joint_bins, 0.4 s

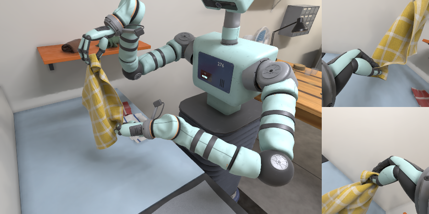R joints 80 15 -10 101 68 -144 86, 580 -76 1213, 35 4 -94, 93 5 35, 0, tips 14 36 102, 18 48 104, 3 47 104. L joints 56 45 -55 109 36 -34 122, 532 -22 987, 4 -91 -41, -100 -2 -4, 0, tips 12 -33 106, 17 -42 105, 4 -40 106. Torso joints 235. Base. Camera 731 502 1414, -49 -69 -53, -82 57 3

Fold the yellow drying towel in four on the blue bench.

113 136 133 143 130 145 112 0 128 128 128 128 128 128 128 128 128 177 167 81 126 178 165 74 0 128 128 128 128 128 128 128 128 128 128 128 128 128
